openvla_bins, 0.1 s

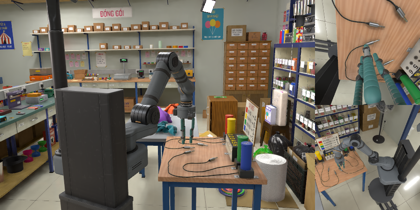R 160 199 1532, 1 98 20, 65 -16 74, 38. Base. Camera 591, -2 -98 -20

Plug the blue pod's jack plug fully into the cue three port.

128 131 129 128 128 128 75 128 128 128
